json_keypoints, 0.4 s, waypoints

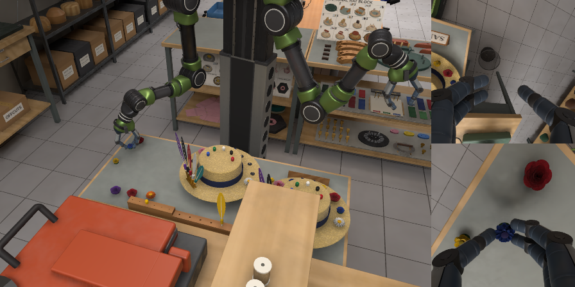R 423 -318 55, -5 1 -100, -81 58 5, 19, tips 0 -18 145, 12 18 146, -12 17 147. L 85 691 411, 1 26 -97, -40 89 23, 40, tips 0 29 146, 12 -28 146, -12 -28 146. Base. Camera 1324 677 1086, -67 -40 -62, -51 86 -1
{"right": {"points": [429.4, -319.4, 175.1, 438.6, -329.3, 54.3, 407.3, -306.8, 56.3], "thumb": [0.0, -17.9, 144.9], "index": [11.5, 18.4, 146.2], "middle": [-11.5, 17.2, 146.6]}, "left": {"points": [83.5, 660.2, 526.8, 72.6, 717.6, 417.8, 96.6, 664.8, 403.9], "thumb": [0.0, 28.9, 145.6], "index": [11.5, -27.7, 146.4], "middle": [-11.5, -27.9, 146.4]}, "base": [0.0, 0.0, 0.000]}

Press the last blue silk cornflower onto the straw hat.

{"right": {"points": [427.6, -223.1, 219.9, 406.0, -222.6, 101.3, 386.6, -210.5, 107.2], "thumb": [0.0, -2.9, 138.9], "index": [11.5, 7.4, 142.2], "middle": [-11.5, 3.1, 141.6]}, "left": {"points": [84.1, 660.3, 526.7, 73.3, 717.6, 417.7, 97.2, 664.9, 403.8], "thumb": [0.0, 28.7, 145.8], "index": [11.5, -28.0, 146.4], "middle": [-11.5, -28.2, 146.5]}, "base": [0.1, 0.0, 0.000]}
